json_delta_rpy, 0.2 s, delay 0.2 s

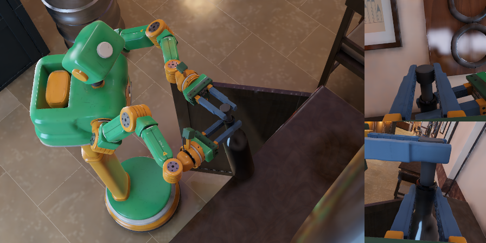R 471 -204 1460, 72 67 -17, 69 -68 23, 27. L 457 -204 1531, 65 -71 26, -74 -68 -2, 27. Camera 423 -767 2712, -7 41 -91, 100 -1 -8

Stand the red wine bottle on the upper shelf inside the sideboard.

{"right": {"grip": 0.00}, "left": {"position": {"x": -0.7, "y": 0.5, "z": 0.0}, "rotation": {"roll": 0.2, "pitch": -0.1, "yaw": -0.6}, "grip": 0.00}}
